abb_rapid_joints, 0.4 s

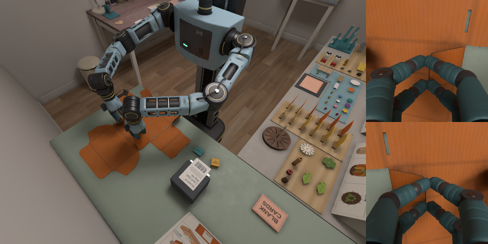R joints 73 17 -72 61 -101 85 130, 580 -64 63, 0 21 -98, -1 98 21, 0, tips 18 -2 130, 19 9 132, -19 6 131, -19 -6 131. L joints 75 17 -75 61 -99 84 132, 580 59 64, 0 -21 -98, -1 98 -21, 0, tips 18 3 130, 19 -8 131, -19 -6 130, -19 6 131. Torso joints 655. Base. Camera 752 515 752, -43 -40 -81, -68 73 0
T_ROB_R: MoveAbsJ [73.3,16.8,-72.2,60.8,-101.0,85.1,130.5], vmax, fine, tool0;
T_ROB_R: g_MoveTo 0.0;
T_ROB_R: Set_thumb [18.3,-1.8,130.4];
T_ROB_R: Set_index [18.6,9.5,131.6];
T_ROB_R: Set_middle [-18.6,5.9,130.6];
T_ROB_R: Set_ring [-18.6,-6.0,130.6];
T_ROB_L: MoveAbsJ [74.7,16.5,-74.6,60.8,-99.3,83.8,132.1], vmax, fine, tool0;
T_ROB_L: g_MoveTo 0.0;
T_ROB_L: Set_thumb [18.3,2.9,130.3];
T_ROB_L: Set_index [18.6,-8.3,130.7];
T_ROB_L: Set_middle [-18.6,-5.7,130.2];
T_ROB_L: Set_ring [-18.6,6.1,130.5];
Set_torso [655.0];
Set_base [0.0,0.0,0.0];

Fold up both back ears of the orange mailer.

T_ROB_R: MoveAbsJ [74.0,17.7,-72.0,62.2,-100.6,86.1,130.4], vmax, fine, tool0;
T_ROB_R: Set_thumb [18.3,1.9,127.8];
T_ROB_R: Set_index [18.6,-2.3,126.7];
T_ROB_R: Set_middle [-18.6,-3.1,126.6];
T_ROB_R: Set_ring [-18.6,2.4,126.7];
T_ROB_L: MoveAbsJ [75.3,17.7,-74.3,62.4,-99.0,84.7,132.1], vmax, fine, tool0;
T_ROB_L: Set_thumb [18.3,1.4,129.3];
T_ROB_L: Set_index [18.6,-3.3,128.8];
T_ROB_L: Set_middle [-18.6,-2.7,129.2];
T_ROB_L: Set_ring [-18.6,2.1,128.5];
Set_base [0.1,0.1,0.0];
